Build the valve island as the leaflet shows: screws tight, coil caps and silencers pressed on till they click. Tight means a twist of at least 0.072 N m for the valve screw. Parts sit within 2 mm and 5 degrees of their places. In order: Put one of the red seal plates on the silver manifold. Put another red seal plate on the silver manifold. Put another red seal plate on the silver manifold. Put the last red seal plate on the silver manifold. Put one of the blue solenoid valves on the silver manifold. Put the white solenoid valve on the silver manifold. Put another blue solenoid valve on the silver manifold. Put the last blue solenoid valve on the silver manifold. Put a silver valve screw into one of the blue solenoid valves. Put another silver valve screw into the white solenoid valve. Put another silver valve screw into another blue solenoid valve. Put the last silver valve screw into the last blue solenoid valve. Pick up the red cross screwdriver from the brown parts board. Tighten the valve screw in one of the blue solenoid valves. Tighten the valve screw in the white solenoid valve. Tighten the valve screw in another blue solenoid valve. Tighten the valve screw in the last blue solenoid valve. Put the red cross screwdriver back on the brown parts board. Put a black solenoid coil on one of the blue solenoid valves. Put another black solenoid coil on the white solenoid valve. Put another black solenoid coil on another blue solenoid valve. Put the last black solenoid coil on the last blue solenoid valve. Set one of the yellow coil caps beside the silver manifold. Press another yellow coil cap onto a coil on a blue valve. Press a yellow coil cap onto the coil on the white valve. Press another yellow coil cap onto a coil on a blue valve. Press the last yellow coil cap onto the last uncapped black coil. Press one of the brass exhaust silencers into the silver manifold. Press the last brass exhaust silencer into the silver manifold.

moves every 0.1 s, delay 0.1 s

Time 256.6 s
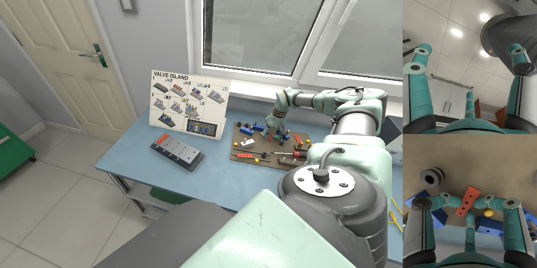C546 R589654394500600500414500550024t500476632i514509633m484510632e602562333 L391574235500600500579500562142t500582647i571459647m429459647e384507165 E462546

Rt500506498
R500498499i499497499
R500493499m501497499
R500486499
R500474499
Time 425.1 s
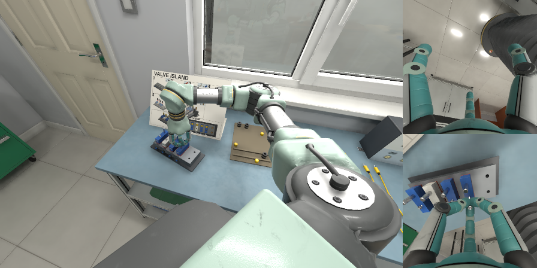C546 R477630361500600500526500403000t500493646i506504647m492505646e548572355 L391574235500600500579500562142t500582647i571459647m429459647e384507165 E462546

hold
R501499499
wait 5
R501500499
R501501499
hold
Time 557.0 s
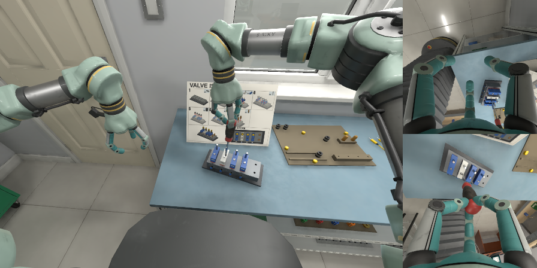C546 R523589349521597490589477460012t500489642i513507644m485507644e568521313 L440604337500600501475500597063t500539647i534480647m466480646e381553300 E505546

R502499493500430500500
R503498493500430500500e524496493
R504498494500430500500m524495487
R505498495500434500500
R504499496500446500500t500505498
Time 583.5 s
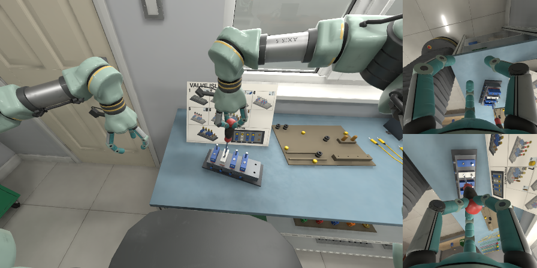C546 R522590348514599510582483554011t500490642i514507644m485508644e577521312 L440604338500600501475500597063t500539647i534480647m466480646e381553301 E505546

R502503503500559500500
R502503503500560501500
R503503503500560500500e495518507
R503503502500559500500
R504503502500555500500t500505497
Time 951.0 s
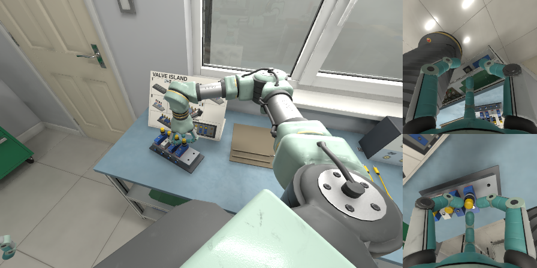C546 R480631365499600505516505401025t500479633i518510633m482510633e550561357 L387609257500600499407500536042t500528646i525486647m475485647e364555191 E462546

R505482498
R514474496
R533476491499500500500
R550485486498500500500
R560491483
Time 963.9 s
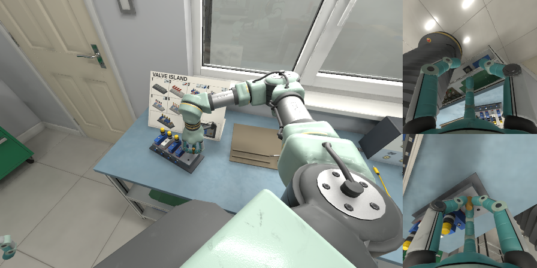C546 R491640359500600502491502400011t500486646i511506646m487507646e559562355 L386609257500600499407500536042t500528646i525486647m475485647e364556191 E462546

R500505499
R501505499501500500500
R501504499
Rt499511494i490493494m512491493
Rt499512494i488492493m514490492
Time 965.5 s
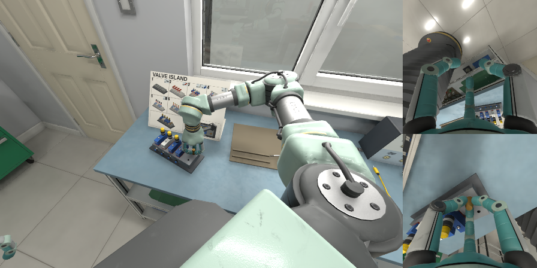C546 R491641359500600503491503400010t500486646i511506646m488507647e559562355 L386609257500600499407500536042t500528646i525486647m475485647e364556191 E462546

Rt499514493i487492492m516489490
Rt499514493
Rt499514493
Rt499514493
hold
hold
R501498499
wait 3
Rt500508496i492495496m510493495
Rt500501499i499499499m502499499
Rt500499500i501501500m499501500
R501499499t500498500i502501500m498501500
Rt500497500i503502500m497501500
Rt500495500i505503500m496502500
Rt500496500m497502499
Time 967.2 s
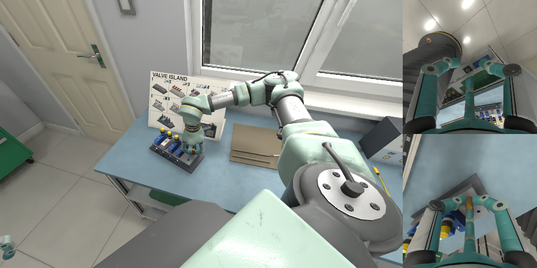C546 R491641359500600503491503400016t500483647i513507646m485508647e559562355 L386609257500600499407500536042t500528646i525486647m475485647e364556191 E462546

hold
hold
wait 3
R500493499
R500479499
R506467500
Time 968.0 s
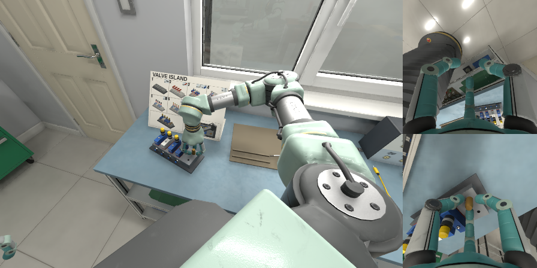C546 R491641359500600503491503400024t500480647i517510646m482510646e559562355 L386609257500600499407500536042t500528646i525486647m475485647e364556191 E462546

R520463501500501500500
R537468502
R552479503499502500500
R561488504
R565495504499502500500
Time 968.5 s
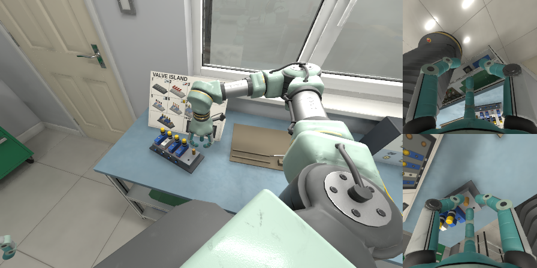C546 R502627360500600503490503401024t500480647i517510646m482510646e571555352 L387609257500600499407500536042t500528646i525486647m475485647e364556191 E462546

R565496504
R565497504500502499500
R565498504
R565499504500502499500
R565500504499502500500
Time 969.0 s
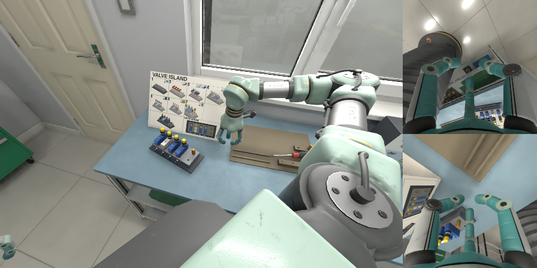C546 R528626362500600502487502401024t500480647i517510646m482510646e597555338 L386609257500600499407500536042t500528646i525486647m475485647e364556191 E462546

R565502504
R565503504500502500500
R565504504500502499500e527504462
R565503504e524505465
R565504503500501499500
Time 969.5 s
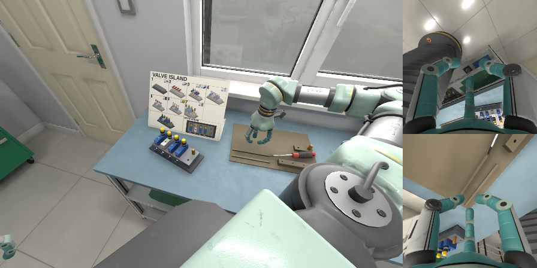C546 R558627364500600501484501401024t500480647i517510646m482510646e614556319 L386609257500600499407500536042t500528646i525486647m475485647e363556191 E462546

R565504503500502500500
R565504503
R565504504500502500500
R564504504500502499500e508501482
R564504504e506503486
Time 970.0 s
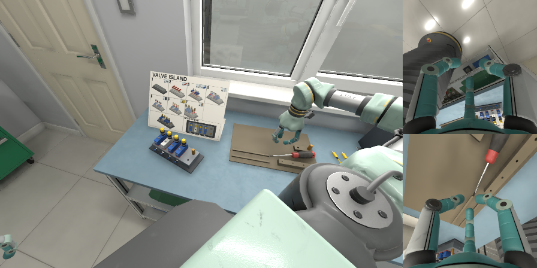C546 R587630367499600501482501402024t500480647i517510646m482510646e622556305 L386609257500600499407500536042t500528646i525486647m475485647e363556191 E462546

R564504504500502499500
R565504503
R564504503500502500500
R556507502
R537514502500501499500
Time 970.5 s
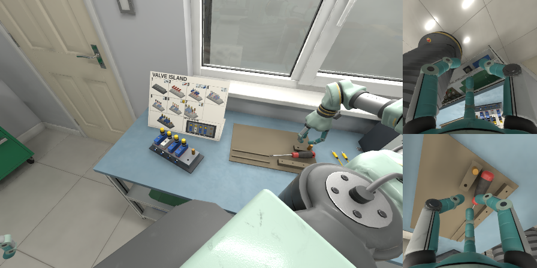C546 R620632369500600500479500402024t500480647i517510646m482510646e624556301 L386609257500600499407500536042t500528646i525486647m475485647e363556191 E462546

R518517501
R506511500e498508503
Re499504502
hold
hold
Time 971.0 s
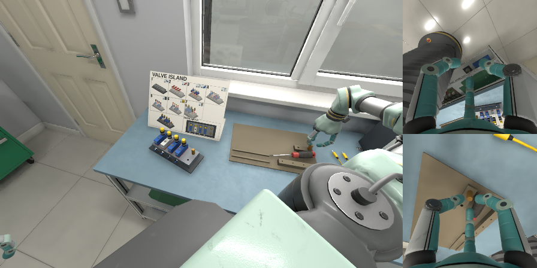C546 R630638370500600500478500402024t500480647i517510646m482510646e623558303 L386609257500600499407500536042t500528646i525486647m475485647e363556191 E462546

hold
R499499499
hold
hold
hold
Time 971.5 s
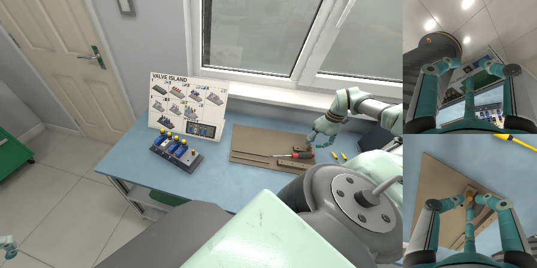C546 R630639370500600500478500402024t500480647i517510646m482510646e623559303 L386611257500600499407500536042t500528646i525486647m475485647e363557191 E462546

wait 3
R500508499t500497500i503502500m498502500
R500517498500500501500
R500520499t500498500
R500515499
R500508499
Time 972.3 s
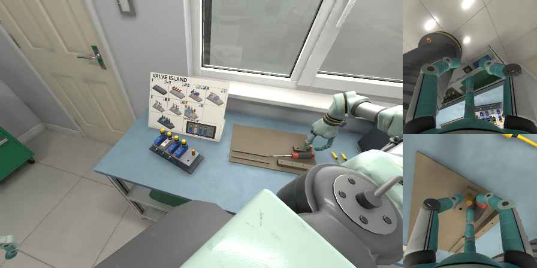C546 R630644370500600499478499402030t500477647i520512646m480512646e622561305 L386611257500600499407500536042t500528646i525486647m475485647e363556191 E462546

hold
hold
hold
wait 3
R499498499
R498498499
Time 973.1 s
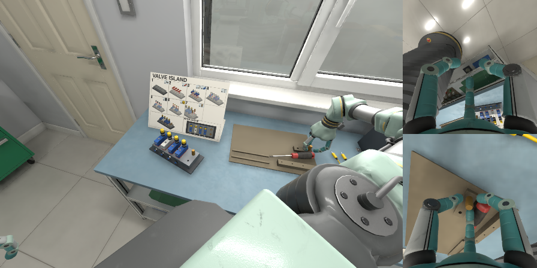C546 R630647370500600500478500402030t500477647i520512647m480512646e622561305 L386611257500600499407500536042t500528646i525486647m475485647e363556191 E462546

hold
hold
hold
R501498498t500504500i497498500m503498500
Rt500505500i496498500m504498500
Rt500505500i496498500m504498500
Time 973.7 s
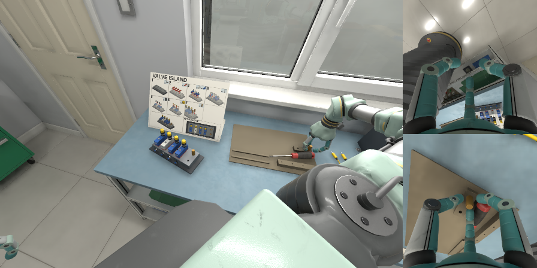C546 R630647370500600500478500402027t500479647i519511647m481511646e622561305 L386611257500600499407500536042t500528646i525486647m475485647e363556191 E462546

Rt500505500i496497500m504498500
Rt500505500i496497500m504497500
Rt500505500i496497500m504497500
Rt500505500i495498500m504497500
Rt500500499i495498500m502499500
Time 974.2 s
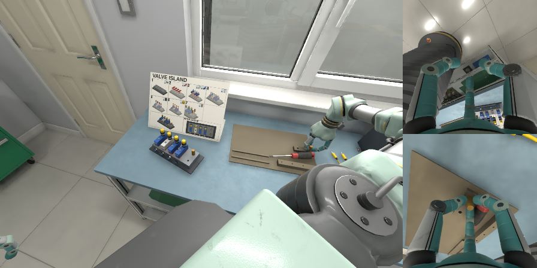C546 R630647370500600500478500402014t500486647i513507647m487508647e622561305 L386611257500600499407500536042t500528646i525486647m475485647e363556191 E462546

Rt500504498i496498498m504498498
Rt500509495i491494494m510494494
R500499499t500514493i486491490m515491490
R500496499t500514493i485491490m516491490
R499485499
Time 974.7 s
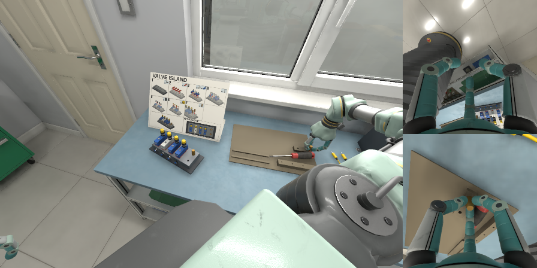C546 R630647370500600500478500402010t500487646i511506646m488507646e622561305 L386610257500600499407500536042t500528646i525486647m475485647e363556191 E462546

R496473498
R480469496m515490491e505493489
R463473494500499500500e505495489
R447481492500498500500e504496491
R440489491500497500500e501498498
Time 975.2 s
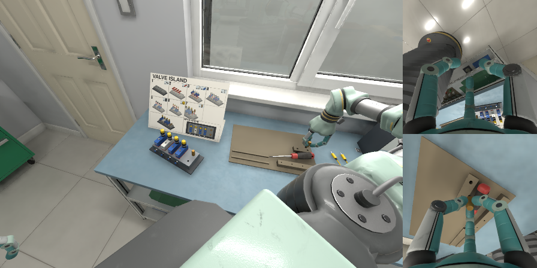C546 R621637369500600500479500402010t500487646i511506646m488507646e624559301 L386611257500600499407500536042t500528646i525486647m475485647e363557191 E462546

R436492491500497500500e499498503
R435493491500497500500e496500509
R436494490500497501500
R436494491500497501500
R436494491500497501500
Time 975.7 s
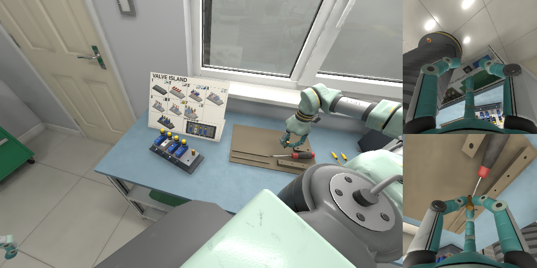C546 R593634365500600500483500401010t500487646i511506646m488507646e624558303 L386611257500600499407500536042t500528646i525486647m475485647e363557191 E462546

R435494490
R436493490500498500500
R436493491500497500500
R436493491500497501500m514489491
R436494491500497501500
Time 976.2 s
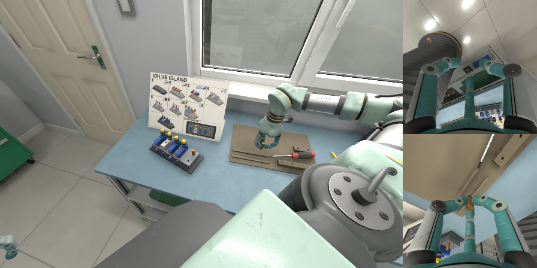C546 R564632361500600500487501401010t500487646i511506646m488507646e617557315 L386611257500600499407500536042t500528646i525486647m475485647e363557191 E462546

R436495490499497501500
R436495490499497500500
R436496490500497500500
R436497491500497500500e451493543 Le499500501
R436499490500497501500
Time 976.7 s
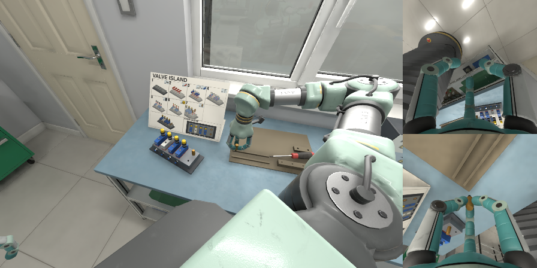C546 R534630357500600500492500400010t500487646i511506646m488507646e602555334 L386611257500600499407500536042t500528646i525486647m475485647e364556191 E462546

R436499491500497501500
R437501490
R437502491500498500500
R436503491500497501500
R438503491500497501500
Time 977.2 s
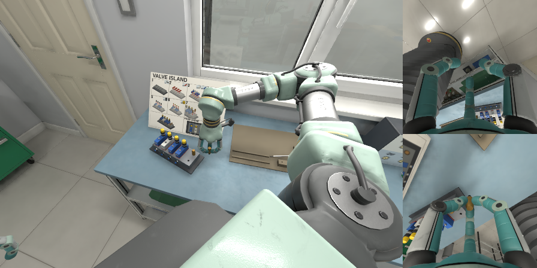C546 R508631353500600500495500400010t500487646i511506646m488507646e576554350 L386611257500600499407500536042t500528646i525486647m475485647e364556191 E462546

R448505492500497501500e445502515
R461507493e456502510
R477511496i486492492m514488491e473506505 Le500503501
R490514498
R499510500
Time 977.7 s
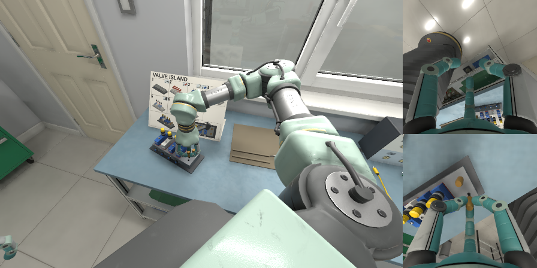C546 R486635350500600500499500400010t500487646i511506646m488507646e554555356 L387610257500600499407500536042t500528646i525486647m475485647e364556191 E462546

hold
R501500499
hold
hold
hold
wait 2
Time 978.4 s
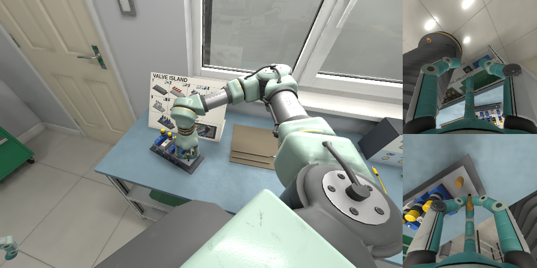C546 R486638350500600500499500400010t500487646i511506646m488507646e553558356 L387611257500600499407500536042t500528646i525486647m475485647e364557191 E462546

R502499500
hold
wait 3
R501501499499500500500
R500503499498500500500
R500503499i487491492m514487490
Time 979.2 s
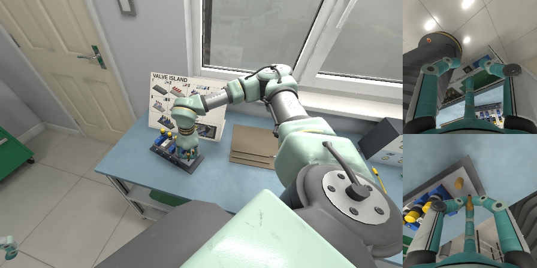C546 R486638350500600499499499400010t500487646i511506646m488507646e553558356 L387611257500600499407500536042t500528646i525486647m475485647e364557191 E462546

R500501500
R500502500
R501503500
R501505499
R501506499
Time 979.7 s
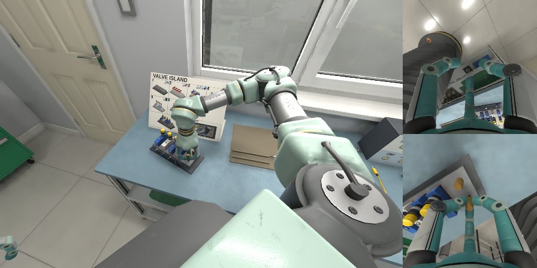C546 R486640350500600498499498400010t500487646i511506646m488506646e553559356 L387611257500600499407500536042t500528646i525486647m475485647e364557191 E462546

R501508499
R501499500
hold
R502499500
hold
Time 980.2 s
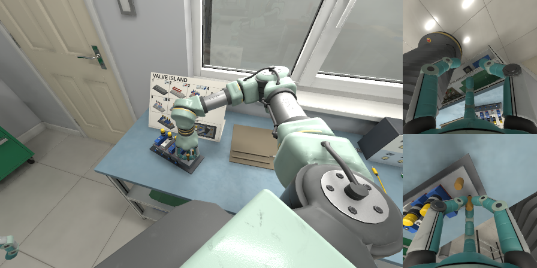C546 R485640351500600498499498400010t500487646i511506646m488506646e553559357 L386611257500600499407500536042t500528646i525486647m475485647e364557191 E462546

hold
hold
hold
R501501499t499514493i488492493
R501502499
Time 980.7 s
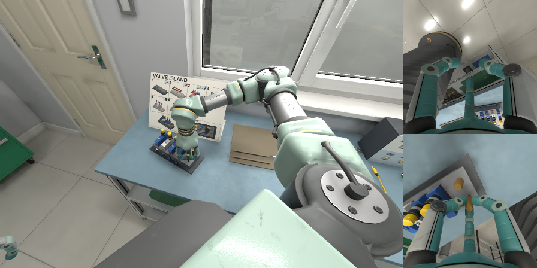C546 R486640350500600498499498400010t500487646i511506646m488506646e553559357 L386611257500600499407500536042t500528646i525486647m475485647e364557191 E462546

hold
hold
hold
R502500499
hold
R501500499
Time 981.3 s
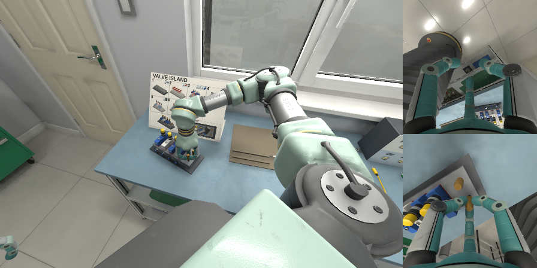C546 R486640350500600498499498400010t500487646i511506646m488506646e553559357 L386611257500600499407500536042t500528646i525486647m475485647e364557191 E462546

R500499499
hold
R500499500
R500498501
R501498501
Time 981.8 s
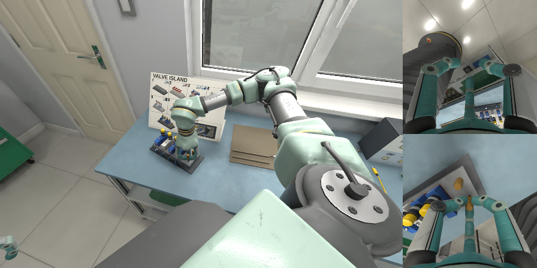C546 R485640350500600498499498400010t500487647i511506646m488506646e553559356 L387611257500600499407500536042t500528646i525486647m475485647e364557191 E462546

R501500501t499514493i489492493m515488490
R501502500
R501503499
R501503499
hold
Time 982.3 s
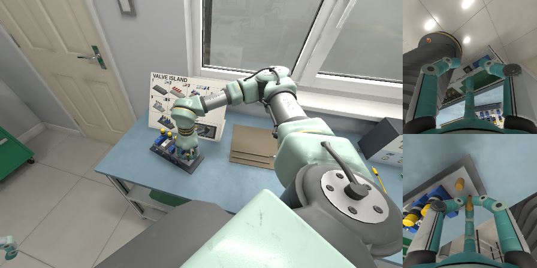C546 R485640351500600498499498400010t500487646i511506646m488506646e553559357 L386611257500600499407500536042t500528646i525486647m475485647e364557191 E462546

R502501499
R504501499
hold
R503500497
hold
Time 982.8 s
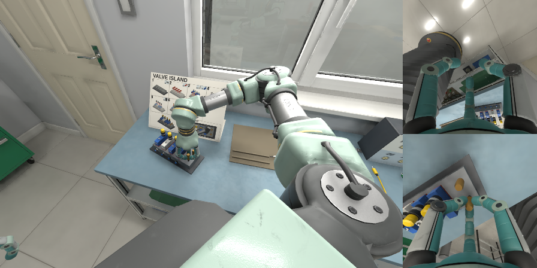C546 R486640351499600498499498400010t500487647i511506646m488506646e553559356 L386611257500600499407500536042t500528646i525486647m475485647e364557191 E462546

R502499497t499514493i490492494
R501498497
R501499497
R500501498
R500502500
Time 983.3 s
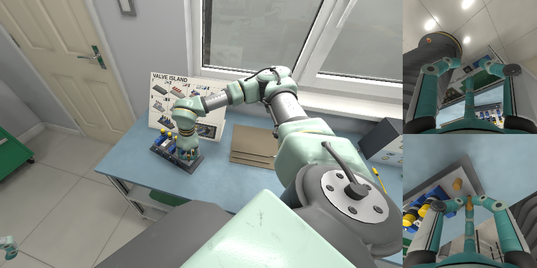C546 R486639350500600498499498400010t500487647i511506646m488506646e553559356 L387611257500600499407500536042t500528646i525486647m475485647e364557191 E462546

R500503500
hold
R500502499t499514493
R500500500t499514493
R500500499t499514493
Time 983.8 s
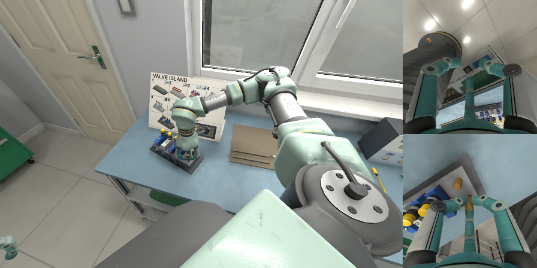C546 R486640350500600498499498400010t500487647i511505646m488506646e553559357 L386611257500600499407500536042t500528646i525486647m475485647e364557191 E462546

R501501499t499514493
R501502499t499514493
Rt499514493
R501503499t499514493
R500502499t499514493
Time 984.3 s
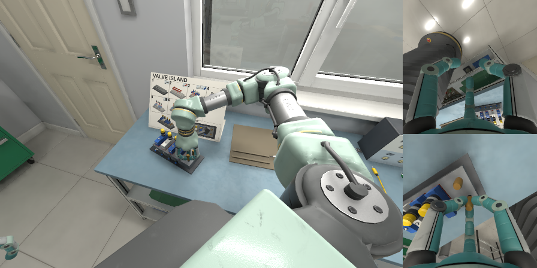C546 R485640350500600498499498400010t500487647i511505646m488506646e553559357 L386611257500600499407500536042t500528646i525486647m475485647e364557191 E462546

R499501500t499514493i491493495
R500501500t499515493
R501502500t499515493
Rt499515493
Rt499515492
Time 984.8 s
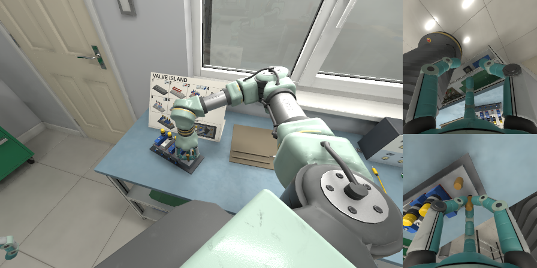C546 R485640350500600498499498400010t500487647i511505646m488506646e552559357 L386611257500600499407500536042t500528646i525486647m475485647e364557191 E462546

Rt499515492
R500501500t499515492
R500500501t499515492
R499501501t499515492
R500500502t499515492
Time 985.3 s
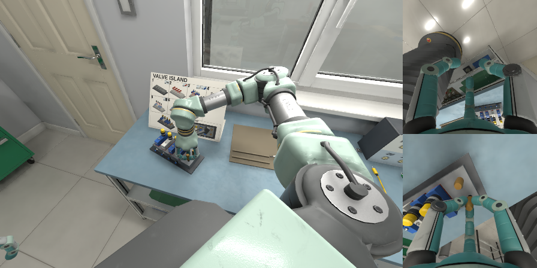C546 R485640351500600498499498400010t500487647i511505646m488506646e552559357 L386611257500600499407500536042t500528646i525486647m475485647e364557191 E462546

R501499501t499515492
R502498499t499515492
R501500498t499515492
R501502499500500500500t499515492
R500504499t499515492
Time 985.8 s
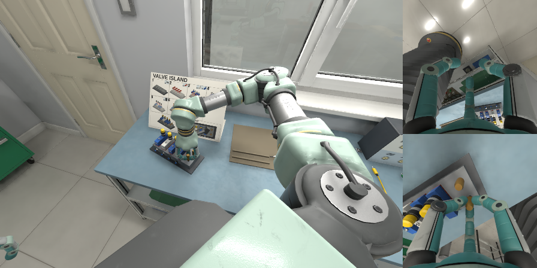C546 R485640351500600498499498400010t500487647i512506646m488507646e553560356 L387611257500600499407500536042t500528646i525486647m475485647e364557191 E462546

R501505499t499515492
R501505499t499515492
R501504499t499515492
R501503500t499515492
R501504499t499515492m514487490
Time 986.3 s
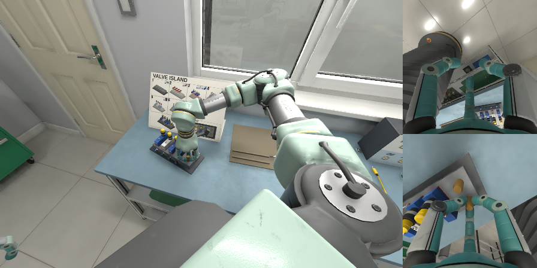C546 R485643350500600498499498400010t500487647i512506646m488507646e552561356 L386611257500600499407500536042t500528646i525486647m475485647e364557191 E462546

R501505500t499514492
Rt499514492
R501505500t499514493
R501504499t499514493m513487491
hold
R501503499499500499500
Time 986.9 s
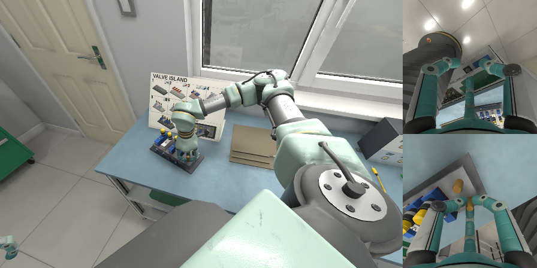C546 R485643351500600498499498400010t500487646i512506646m489507645e552561357 L386611257500600500407500536042t500528646i525486647m475485647e364557191 E462546

R502503499
R501499500500500500500
hold
hold
hold
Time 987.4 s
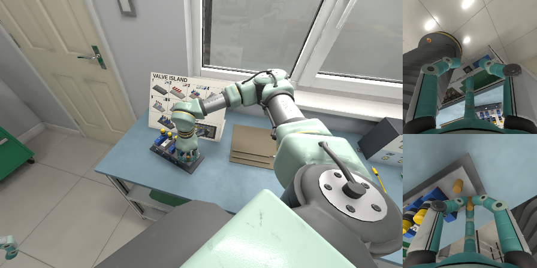C546 R485643350500600498499498400010t500487646i512506646m488507646e552561357 L386611257500600499407500536042t500528646i525486647m475485647e364557191 E462546

Rt499514492i489494494
Rt499514492
R500499500t499514492
R500497500t499514493m513486490
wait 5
Rt499509496i494496497m508492495
Rt500502499i499499499m501498499
Rt500499500i501501500m499500500
Rt500497500i502501500m498501500
R501498499t500496500i503501500m497501500
Rt500495500i504502500m496502500
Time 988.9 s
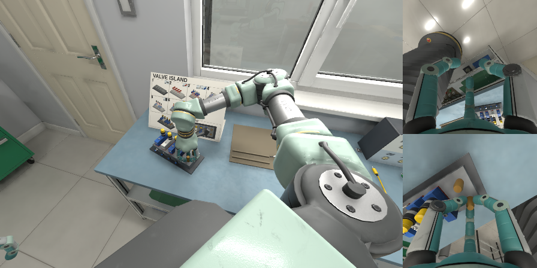C546 R485642350500600498499498400015t500485647i514508647m487508646e552561356 L386611257500600499407500536042t500528646i525486647m475485647e364557191 E462546

Rt500496500
R501499499i502502500
hold
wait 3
R501494499
R501483499
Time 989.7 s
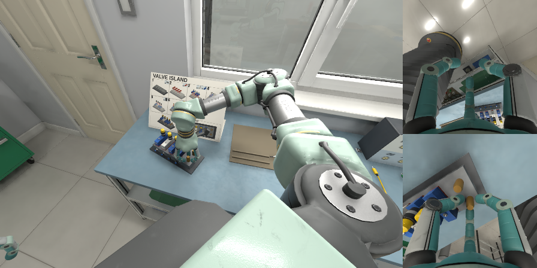C546 R485642350500600498499498400024t500480647i518510647m483510646e552561356 L387611257500600499407500536042t500528646i525486647m475485647e364557191 E462546

R507472499
R521467500
R538470500501500500500
R551475500
R557480499
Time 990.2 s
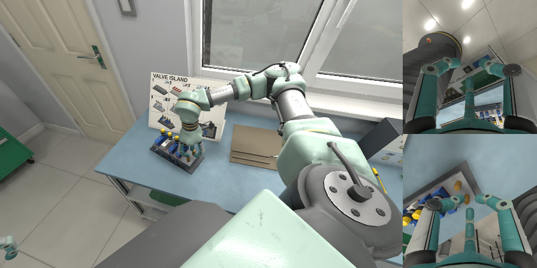C546 R490633350500600498499498400024t500480647i518510647m483510646e560555355 L387611257500600499407500536042t500528646i525486647m475485647e364557191 E462546

R560483500501500500500
R559484500
R559484500
R553484500
R543487499
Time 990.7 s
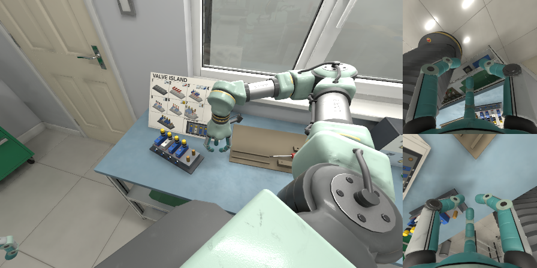C546 R518624351499600500499500400024t500480647i518510647m483510646e587552344 L386611257500600499407500536042t500528646i525486647m475485647e364557191 E462546

R529491499
R514495499501500499500
hold
hold
R500499499500500500500
